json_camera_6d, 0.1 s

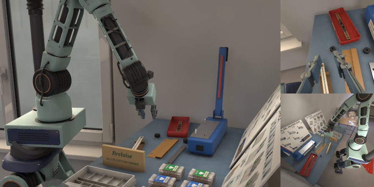R 32 84 1227, 18 54 82, 97 2 -23, 34. Base. Camera 463, -1 -98 -20
{"arm": {"position": [0.032, 0.084, 1.227], "rotation": [0.143, -0.843, 0.519, 0.973, 0.024, -0.230], "gripper": 0.034}, "base": [0.000, 0.000, 0.000]}

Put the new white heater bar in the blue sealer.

{"arm": {"position": [-0.001, 0.098, 1.187], "rotation": [0.143, -0.837, 0.528, 0.975, 0.028, -0.220], "gripper": 0.034}, "base": [0.000, 0.000, 0.000]}
